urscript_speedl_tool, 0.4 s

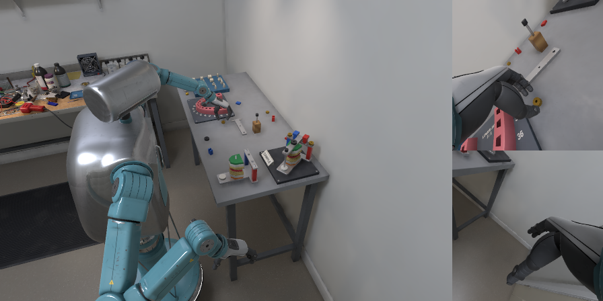R -10 851 457, -9 100 -2, 96 9 28, 96, tips 15 -12 123, 21 106 124, 4 106 125. L -52 924 1383, 0 100 0, -99 0 -16, 35, tips 15 -22 124, 24 -72 125, 6 -71 125. Base. Camera 963, -2 65 76, 100 4 0

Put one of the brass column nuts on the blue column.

speedl(in_tool([0.000, 0.000, 0.000, 0.00, 0.00, 0.00]), a=5) # right
rq_move(0) # right
set_thumb([0.000, 0.000, 0.000]) # right
set_index([0.000, 0.000, 0.000]) # right
set_middle([0.000, 0.000, 0.000]) # right
speedl(in_tool([0.002, -0.002, 0.050, 0.00, 0.00, 0.00]), a=5) # left
rq_move(191) # left
set_thumb([0.001, -0.015, 0.001]) # left
set_index([0.000, 0.013, 0.000]) # left
set_middle([0.000, 0.010, -0.001]) # left
set_base([0.000, 0.000, 0.000])
